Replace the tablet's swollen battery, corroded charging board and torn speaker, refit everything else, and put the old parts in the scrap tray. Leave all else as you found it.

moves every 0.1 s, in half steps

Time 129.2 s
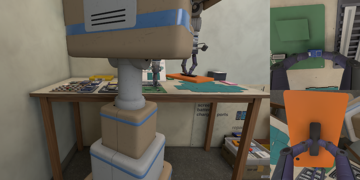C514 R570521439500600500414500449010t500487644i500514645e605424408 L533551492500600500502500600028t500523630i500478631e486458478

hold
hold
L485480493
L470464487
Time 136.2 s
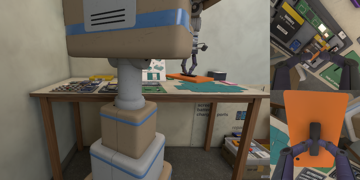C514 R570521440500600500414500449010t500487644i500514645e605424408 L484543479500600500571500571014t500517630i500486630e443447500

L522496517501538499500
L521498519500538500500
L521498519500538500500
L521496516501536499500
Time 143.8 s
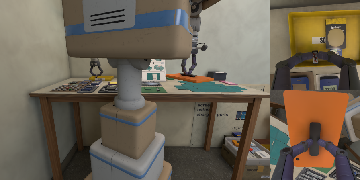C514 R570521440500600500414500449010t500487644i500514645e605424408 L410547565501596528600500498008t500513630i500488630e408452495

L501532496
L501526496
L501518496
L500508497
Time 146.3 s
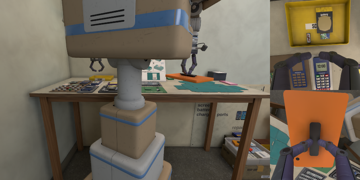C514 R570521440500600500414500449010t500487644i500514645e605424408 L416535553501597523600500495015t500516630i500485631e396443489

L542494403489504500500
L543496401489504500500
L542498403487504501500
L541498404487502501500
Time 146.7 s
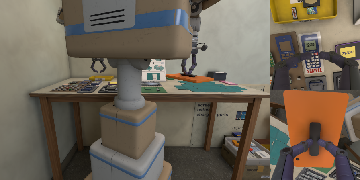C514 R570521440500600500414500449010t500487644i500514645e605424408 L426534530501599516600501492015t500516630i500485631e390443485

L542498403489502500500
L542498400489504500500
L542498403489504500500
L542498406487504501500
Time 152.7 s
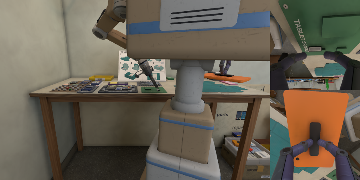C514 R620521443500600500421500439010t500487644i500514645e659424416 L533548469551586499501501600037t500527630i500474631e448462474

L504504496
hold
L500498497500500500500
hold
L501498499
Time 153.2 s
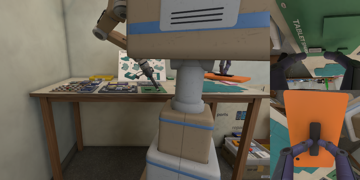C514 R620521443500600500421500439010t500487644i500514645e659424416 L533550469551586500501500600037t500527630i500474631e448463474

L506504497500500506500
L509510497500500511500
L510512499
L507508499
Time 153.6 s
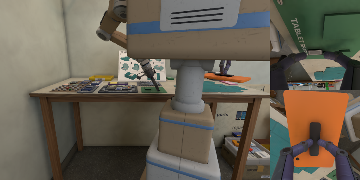C514 R620521443500600500421500439010t500487644i500514645e659424416 L535552469547588499501500600037t500527630i500474631e453464476

L504506499
L503504497
hold
hold
hold
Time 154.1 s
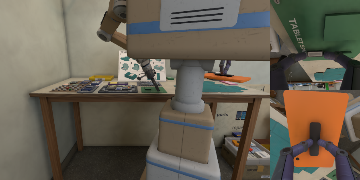C514 R620521443500600500421500439010t500487644i500514645e659424416 L535553469547588500501500600037t500527630i500474631e454464477

Lt500493500i500505500
hold
Li500505500
Lt500501500i500502499
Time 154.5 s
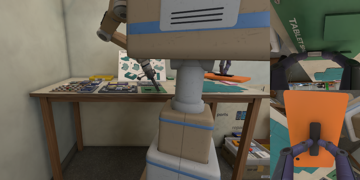C514 R620521443500600500421500439010t500487644i500514645e659424416 L535553469547588500501500600030t500523631i500476631e453464477

Lt500499498i500506497
Lt500498498
Lt500496498
Li500506498
L501496499t500495498i500507498
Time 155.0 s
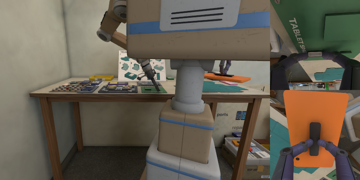C514 R620521443500600500421500439010t500487644i500514645e659424416 L535553469547588500501500600030t500524630i500477630e454464477

Li500508497
L501494499t500494498i500509497
L500490497
L500486497t500493497i500511496
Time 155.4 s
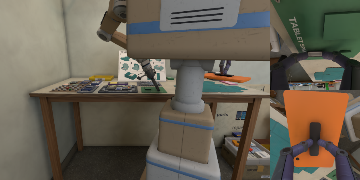C514 R620521443500600500421500439010t500487644i500514645e659424416 L535553469547588500501500600029t500523630i500477631e453464477

L500482497t500492497i500512495
L500484497
hold
hold
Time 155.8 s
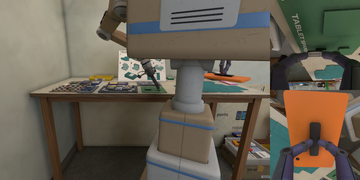C514 R620521443500600500421500439010t500487644i500514645e659424416 L535550469547588500501500600029t500523631i500477631e453463477

hold
L499486496500500511500
L496474493500500523500e555464533
L493476490500498531500
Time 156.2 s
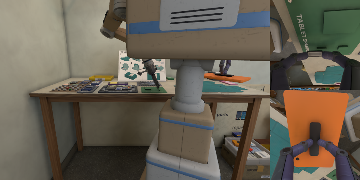C514 R620521443500600500421500439010t500487644i500514645e659424416 L534548468540592499501500600029t500523631i500477631e458459480

L486484489501498538500
L482496487501500541500
L480506488501500541500
L487516493501498535500
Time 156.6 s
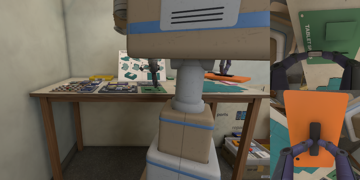C514 R620521443500600500421500439010t500487644i500514645e659424416 L530547466514599500500500600029t500523631i500477631e477454486

L493524493501498530500
L497524494500500517500
L499518496500500506500
L499512499
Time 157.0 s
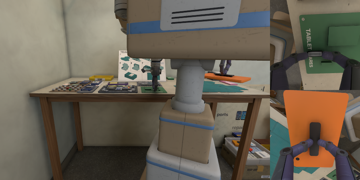C514 R620521443500600500421500439010t500487644i500514645e659424416 L529553466500600500499500600029t500523631i500477631e488456487

L499506499
L500502497
hold
hold
Lt500496498i500506498
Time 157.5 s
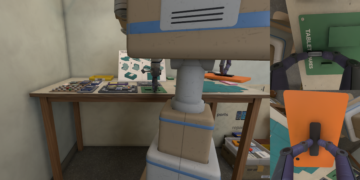C514 R620521443500600500421500439010t500487644i500514645e659424416 L529554466500600500499500600029t500523631i500477631e488457487

L500496497t500500499i500501500
L500492497t500502500i500498500
L499490499t500504500i500496500
L499486499
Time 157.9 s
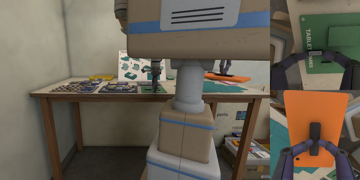C514 R620521443500600500421500439010t500487644i500514645e659424416 L529553466500600500499500600034t500526630i500475631e488456487

L499484499
hold
L500494497
hold
hold
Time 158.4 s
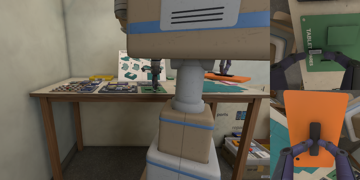C514 R620521443500600500421500439010t500487644i500514645e659424416 L529551466500600500499500600037t500527630i500474631e488455487

L501492499t500492500i500507500
L500486500i500511500
L499480499i500506500
L500478497500502500500i500506499
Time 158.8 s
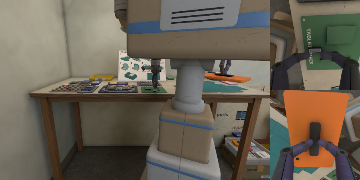C514 R620521443500600500421500439010t500487644i500514645e659424416 L529549466500600500499500600022t500520630i500481631e488453487

L500482497500516500500
L500490497500530500500t500499500
L500494500500538500500t500497500i500501500
L500496500500538500500t500499499i500503499
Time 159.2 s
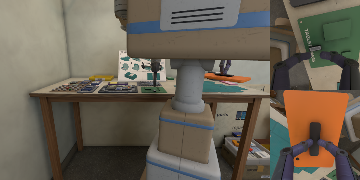C514 R620521443500600500421500439010t500487644i500514645e659424416 L529547466500600500514500599018t500519630i500484630e488452487

L499496501500538500500t500498499i500500501
L499498501500538500500t500499500i500499500e507492499
L500498500501538501500i500499500
L500498500500538500500
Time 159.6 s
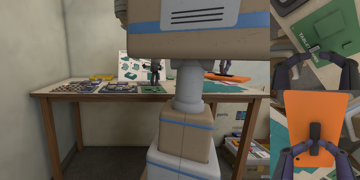C514 R620521443500600500421500439010t500487644i500514645e659424416 L529547466500600500545500589015t500516630i500485630e489450487

L500496500500536500500
L499496501500536500500
L500498500500538500500
L500498500500538500500
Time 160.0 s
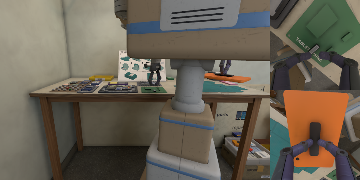C514 R620521443500600500421500439010t500487644i500514645e659424416 L529546467500600500568500573015t500516630i500485630e489450487

L500498500501538499500
L499498501501538499500
L499496501500536500500
L500496500500536500500
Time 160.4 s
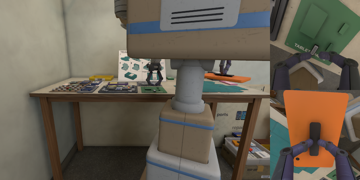C514 R620521443500600500421500439010t500487644i500514645e659424416 L529546467500600500586500551015t500516630i500485630e488449487

L500498500500538500500
L500500500500538500500
L500502500500538500500e506492500
L500504500500538500500
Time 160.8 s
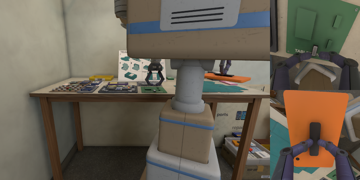C514 R620521443500600500421500439010t500487644i500514645e659424416 L529547468500600500597500525015t500516630i500485630e489448487

L500506500500538500500
L499510499500534500500
L499510499501522499500
L499508499
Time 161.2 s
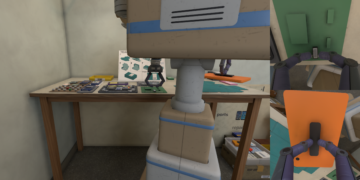C514 R620521443500600500421500439010t500487644i500514645e659424417 L529549468500600500600500501015t500516630i500485630e489449487

L499504499
hold
hold
hold
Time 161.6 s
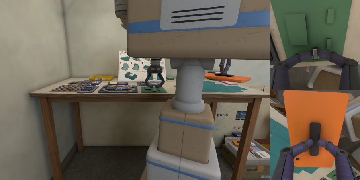C514 R620521443500600500421500439010t500487644i500514645e659424417 L529550468500600500600500501015t500516630i500485630e489450487

L500506497
L500514497501498501500
L500514497
L501510499
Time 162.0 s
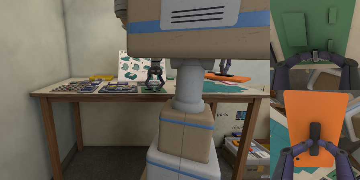C514 R620521443500600500421500439010t500487644i500514645e659424417 L529553468500600501600500502015t500516630i500485630e490452487

L501506499
L500504497
hold
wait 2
Lt500495500i500505500
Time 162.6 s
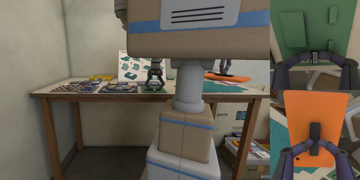C514 R620521443500600500421500439010t500487644i500514645e659424417 L529554468500600501600500502015t500516630i500485630e491453487

hold
Lt500495500i500505500
Lt500501500i500501500
Lt500499498i500505497
Lt500498498
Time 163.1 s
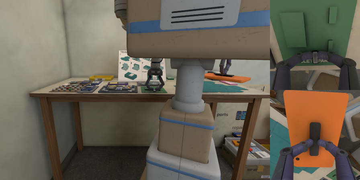C514 R620521443500600500421500439010t500487644i500514645e659424417 L529554468500600501600500502008t500513630i500488630e490453487

Lt500496498i500506497
hold
Lt500495497i500507496
L500496497i500508496
L500494497t500494497i500509495
L500492497
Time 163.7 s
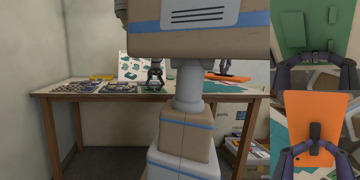C514 R620521443500600500421500439010t500487644i500514645e659424417 L529554468500600501600500502008t500513630i500488630e491453487

L499488499t500493496i500511494
L499482499
L494474500
L486464506
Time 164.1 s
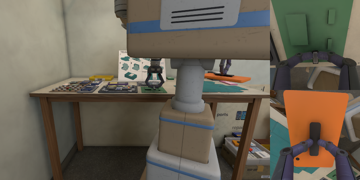C514 R620521443500600500421500439010t500487644i500514645e659424417 L529551468500600501600500502008t500513630i500488630e489450487

L470462515
L453466526
L437476536
L429486539
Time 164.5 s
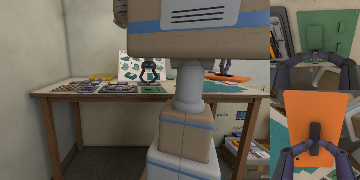C514 R620521443500600500421500439010t500487644i500514645e659424416 L517544475500600501600500502008t500513630i500488630e477444487

L427492540
L426496542
L429504542500502500500
L433510538e441516474
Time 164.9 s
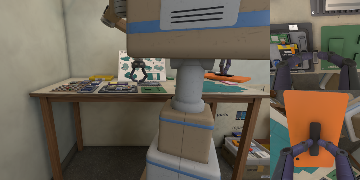C514 R620521443500600500421500439010t500487644i500514645e659424416 L502544485501600500600499501008t500513630i500488630e459444482

L447514529
L463520519
L482520510
L493518501
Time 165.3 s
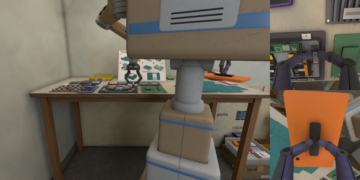C514 R620521443500600500421500439010t500487644i500514645e659424416 L495549489500600500600500501008t500513630i500488630e452447478

L500512497
hold
hold
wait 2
L501502499500502500500
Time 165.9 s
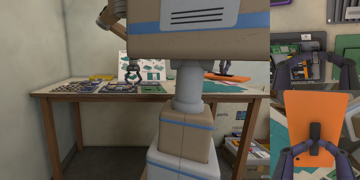C514 R620521443500600500421500439010t500487644i500514645e659424416 L495550489500600500600500501008t500513630i500488630e452448479

L501504499
L500504497
L500502497
L499500499
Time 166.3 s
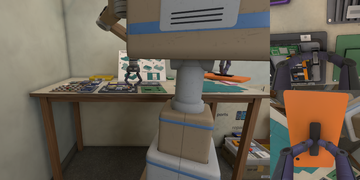C514 R620521443500600500421500439010t500487644i500514645e659424416 L495552489500600500600500500008t500513630i500488630e453449479

L500500500
hold
L504498499
L504498496
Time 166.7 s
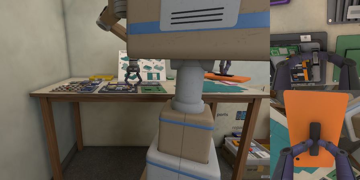C514 R620521443500600500421500439010t500487644i500514645e659424416 L495552489500600500600500500008t500513630i500488630e453449479

L503498494500502500500
L499498493
L497498494500500500500
L499500496
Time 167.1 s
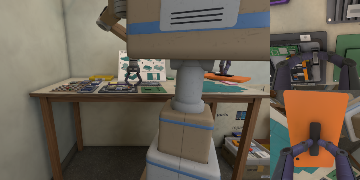C514 R620521443500600500421500439010t500487644i500514645e659424416 L495552489500600500600500499008t500513630i500488630e453449479

L500500497
L501502499
hold
hold
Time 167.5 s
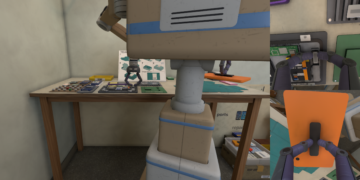C514 R620521443500600500421500439010t500487644i500514645e659424416 L495552489500600500600500499008t500513630i500488631e453449479

Lt500496498i500506497
L500498497t500500501i500501500
L500496497t500502500i500498500
L500492497t500503500i500497500
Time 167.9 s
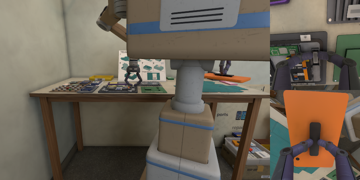C514 R620521443500600500421500439010t500487644i500514645e659424416 L495552489500600500600500499009t500513631i500488631e453449479

L501486499
L500480497t500501500
L494472489
L486464477
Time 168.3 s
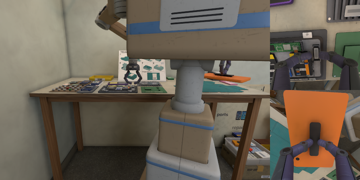C514 R620521443500600500421500439010t500487644i500514645e659424416 L494548487500600500600500499014t500516630i500485631e451447478

L471468459500498500500
L457478442
L451490433
L454498436500498500500
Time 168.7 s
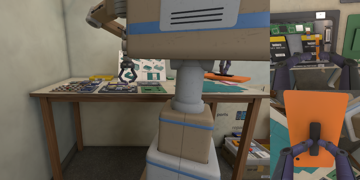C514 R620521443500600500421500439010t500487644i500514645e659424416 L486544477500600500600500500014t500516630i500485631e440446470

L465502453
L479504470
L492506486499500501500
L499508493
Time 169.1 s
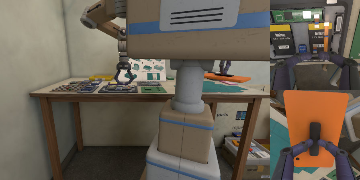C514 R620521443500600500421500439010t500487644i500514645e659424416 L480546470500600500600500501014t500516630i500485631e435448465

hold
hold
hold
L500506497500504500500
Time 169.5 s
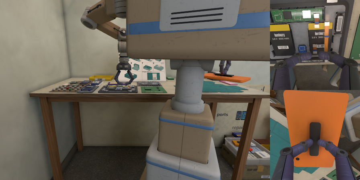C514 R620521443500600500421500439010t500487644i500514645e659424416 L480547470500600500600500501014t500516630i500485631e435448466

L500514497500506500500
L500516497
L500512497501502501500
L501506496
